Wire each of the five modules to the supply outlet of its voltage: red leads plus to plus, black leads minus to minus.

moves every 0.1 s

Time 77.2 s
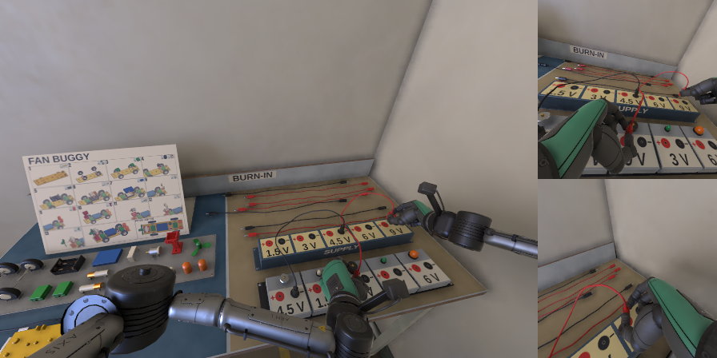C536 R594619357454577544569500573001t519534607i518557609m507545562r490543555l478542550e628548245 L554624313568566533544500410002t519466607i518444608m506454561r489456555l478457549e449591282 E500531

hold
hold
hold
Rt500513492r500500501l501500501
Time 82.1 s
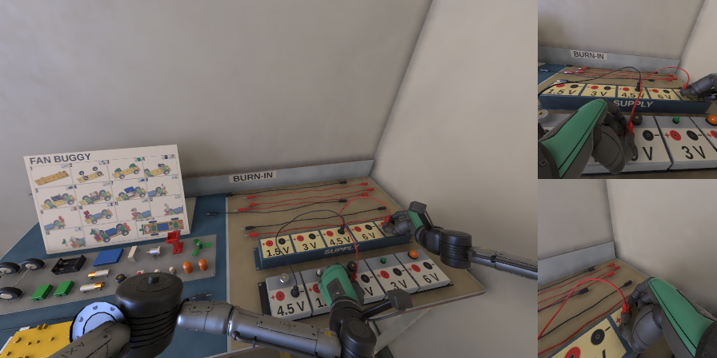C536 R594628358457576550569492572001t519535607i519557608m507545562r490543555l478542551e627552249 L554632314560572535544507411001t520465606i519443608m506455563r490456555l478458550e453593281 E500531

hold
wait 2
R500500501
R499497501
hold
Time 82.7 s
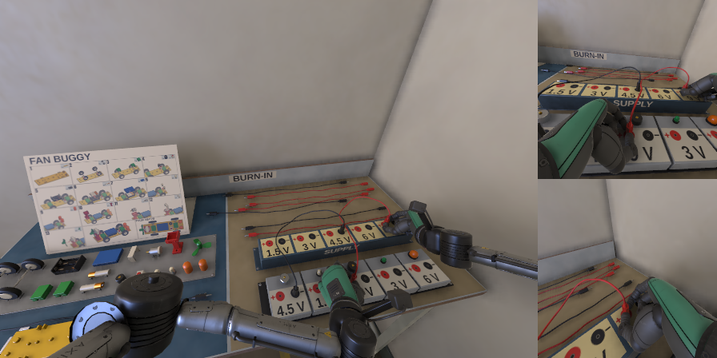C536 R594628358457576549569492572001t519535607i518557609m507545562r490543555l478542551e627552249 L554632314560572535544507411001t520465606i519443608m506455563r490456555l478458550e453593280 E500531

R500497501
hold
hold
R500498501
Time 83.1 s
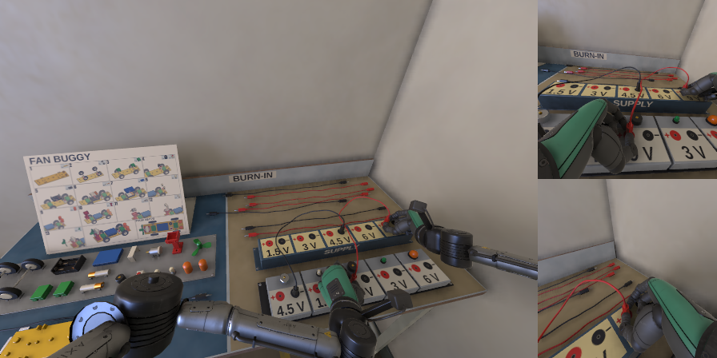C536 R594627358457576549569492572001t518535607i518557609m507545562r490543555l478542551e627552249 L554632314560572535544507411001t520465606i519443608m506455563r490456555l478458550e453593280 E500531

hold
hold
hold
hold
Rt502526480i506474477 L501507501t501479486i505520485
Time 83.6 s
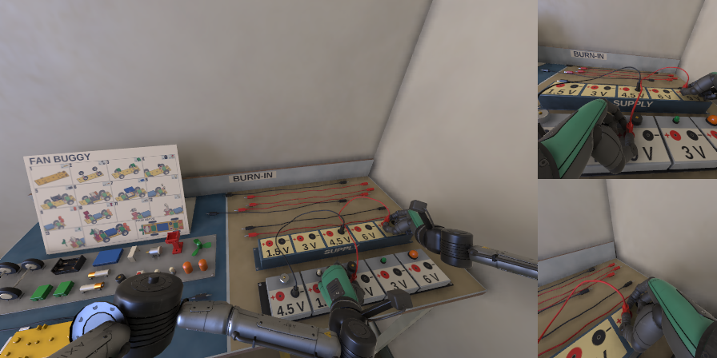C536 R594627358457575549569492572001t518535607i518557609m507545562r490543555l478542551e627552249 L554632314560572535544507411001t520465606i519443608m506455563r490456555l478458550e453593280 E500531

L501503501t500492496i501508496
L501502501500500499500t500501500i500499500
L501501500
L501500500t500502500i500498500
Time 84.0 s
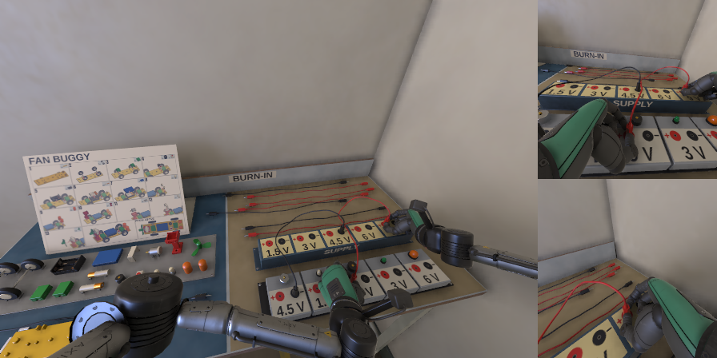C536 R593627358457575549569492572000t516536607i519557609m507545562r490543555l478542551e627551248 L554632314560572535544507411002t520466606i518442608m506455563r490456555l478458550e453593280 E500531

Lt500503500i500498500
Lt500506501i499493500m500500502r500501501l501501501
L500499500t498508500i499490499m500501506r500504503l502503503
Lt497505500i499493499m500502507r500504505l501501506e500497503
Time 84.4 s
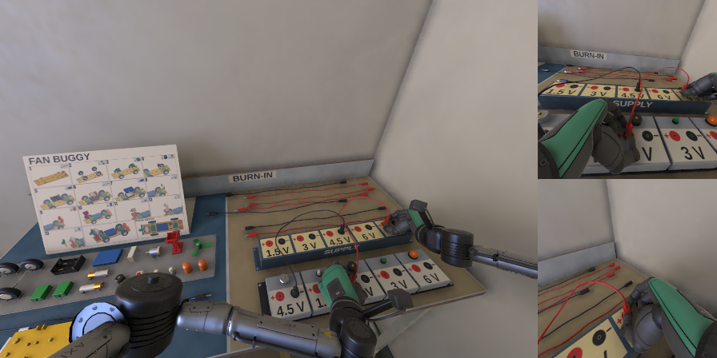C536 R593627358457576549569492572000t515536607i519557609m507545562r490543555l478542551e627551248 L554632314560572535544507411012t520473607i518435608m506456565r490458557l478460551e453593280 E500531

Lm500501507r500501506l501501506
Lt499499500m500500505r500500504l500500509
Lm500499504l500500508
Lr500500502l500500506
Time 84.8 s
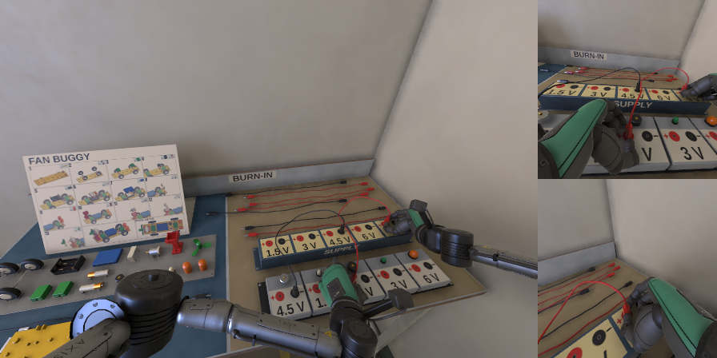C536 R593627358457576549569492572000t515536607i519557609m507545562r490543555l478542551e627551248 L554631314560572535544507411015t518474607i517432607m506457572r490460563l479461560e453592281 E500531

Lr500500502
L500499501499500500500t500498500i500503500r500500503l500500499
L501488502495500503500t500495500i501505500l500500497
Rt506525481i506474477 L501476503491499505500r500500501
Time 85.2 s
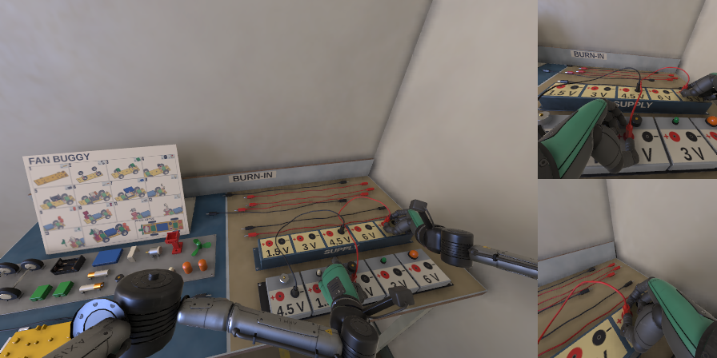C536 R594627358457576549569492572000t515536607i519557609m507545562r490543555l478542551e627551248 L554630314559574534544505410011t518472607i517435608m506456574r490460566l479461561e453591281 E500531

L501479502492500504500i501505500
Li500505500
Lt500499499i500505500
Lt500498500i500505500
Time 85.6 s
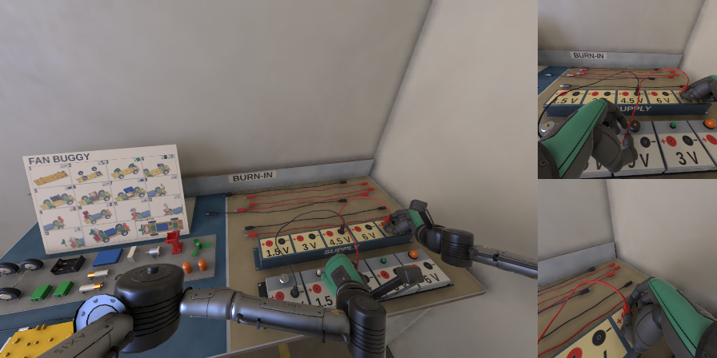C536 R594627358457576549569492572000t515536607i519557609m507545562r490543555l478542551e627551248 L554624314556578528544500410005t518468606i518441608m506456574r490460566l479461560e454590282 E500531

Lt500497500i501505500
Lt500496500i501505500
Lt500496500i501505500
Lt500497500i500504500
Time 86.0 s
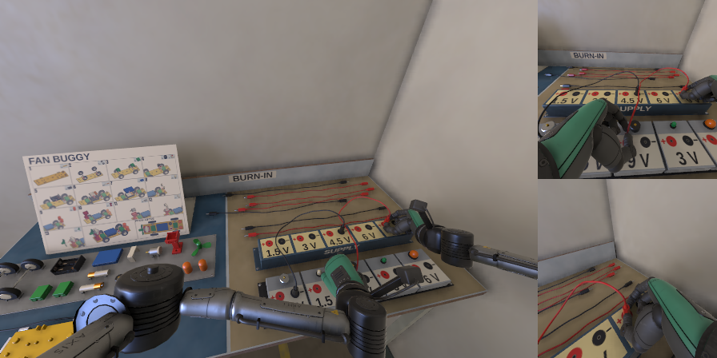C536 R594627358457576549569492572000t515536607i519557609m507545562r490543555l478542551e627551248 L554625314556578528544501410000t518464607i519447608m506456574r490460566l479461560e454590282 E500531

Lt500499500i500501500
Lt501492495i502509494m500500499r500500498l500499498
L501501501t502482488i504517487m500500497r500500497l501500497
L502501501t504475482i506523481r500500497l501500497
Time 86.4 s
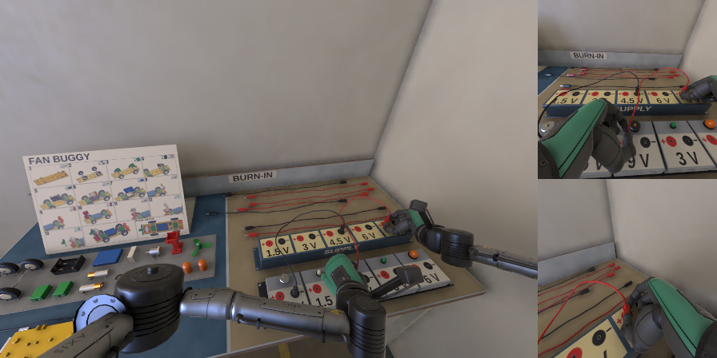C536 R594627358457576549569492572000t515536607i519557609m507545562r490543555l478542551e627551248 L554625314556578528544501410000t518464607i519447608m506456573r490460564l479461558e454590282 E500531

L502502501m500500497r500500497l501500497
L501504500m500500497r500500497
L500506500i506523480m500500497r500500497l500500498
Rt506522485i505477481l501500500 L500508500m500500497r500500497l500500498
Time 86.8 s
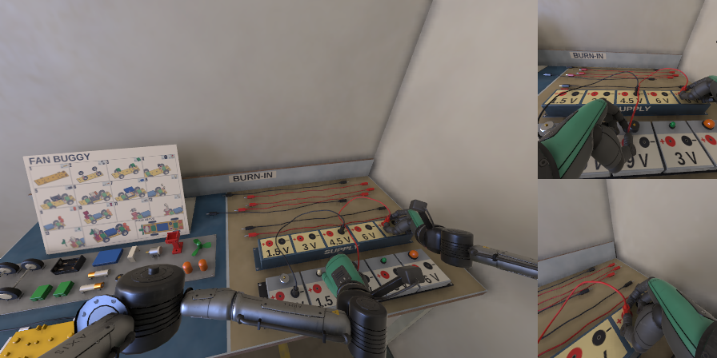C536 R594627358457576549569492572000t515536607i519557609m507545562r490543555l478542551e627551249 L555625314557577528544501410000t518464607i519448608m507456568r490460560l479461555e454590282 E500531

Rt506518488i505480484m500501498r500501499l500500499 L500511501
Rt505514491i503484488 L500513501t503474481m500500497r500499497l500499498e501500500
Rt504514492i503485489m500500499l500500499 L499514501
Rt504517490i504483487m500500501l501500500 L500515501t502475482i505522483m500500497l500499498
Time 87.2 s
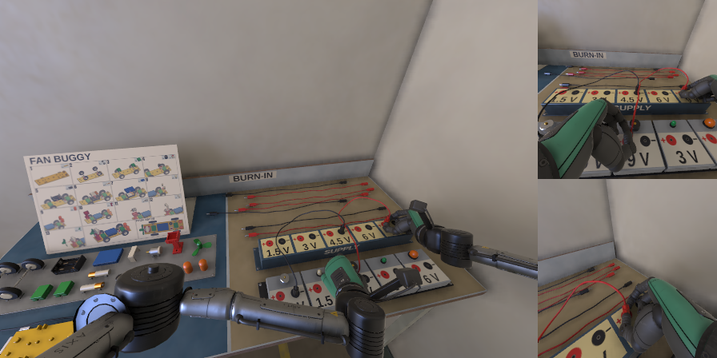C536 R594627358457576549569492572001t517535607i519557609m507545561r490544555l477542550e627552249 L555626314557577529544501410000t520461605i520451605m507456565r490459557l479460553e454590283 E500531

Rt504519488i504481485r500499501 L501514502
Rt504522486i505479483 L501514502t502477484i505519486m500499498r499499499l500499499
Rt505524483i506477480m500500501 Lt502477485
Rt505527481i506475478l500500501 Lr500498499l500499499
